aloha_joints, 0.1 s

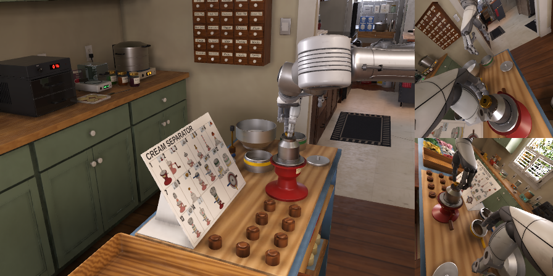R joints 48 69 -50 140 57 -66 42, 523 -189 268, 0 0 -100, 77 64 0, 83, tips 10 1 134, 26 100 135, 7 101 136, -11 43 71. L joints 82 63 -90 130 71 -37 20, 535 67 244, 1 2 -100, -32 95 2, 30, tips 15 -28 134, 26 -74 135, 7 -74 135, -11 -43 71. Torso joints 817. Base. Camera 267 1254 679, 41 -84 -35, -90 -43 -2
[1.431, 1.102, -1.571, 2.260, 1.236, -0.643, 0.342, 0.29, 0.015, -0.028, 0.134, 0.026, -0.074, 0.135, 0.007, -0.074, 0.135, -0.011, -0.043, 0.071, 0.837, 1.212, -0.879, 2.449, 0.989, -1.148, 0.731, 0.80, 0.010, 0.001, 0.134, 0.026, 0.100, 0.135, 0.007, 0.101, 0.136, -0.011, 0.043, 0.071, 0.817, 0.000, 0.000, 0.000]

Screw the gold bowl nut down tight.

[1.289, 1.074, -1.482, 2.349, 0.799, -0.902, 0.982, 0.29, 0.015, -0.028, 0.134, 0.026, -0.073, 0.135, 0.007, -0.074, 0.135, -0.011, -0.043, 0.071, 0.836, 1.213, -0.879, 2.449, 0.989, -1.148, 0.730, 0.81, 0.010, 0.000, 0.134, 0.026, 0.100, 0.135, 0.007, 0.101, 0.136, -0.011, 0.043, 0.071, 0.817, 0.000, 0.000, 0.000]
